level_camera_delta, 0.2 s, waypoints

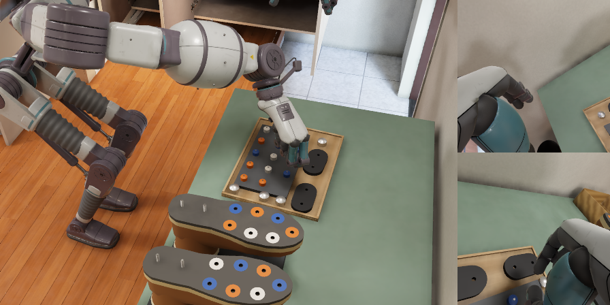R 148 961 992, 1 100 0, 43 0 -90, 9, tips 24 38 133, 26 79 135, 8 54 93. L 187 706 1304, 0 100 0, -97 0 26, 119, tips 22 14 152, 30 -130 154, 6 -130 154. Base. Camera 1052, 0 69 73, 100 0 0

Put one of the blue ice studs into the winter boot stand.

R499527504500500500501t500500500i500500500m500500500 L500500500 B500500500
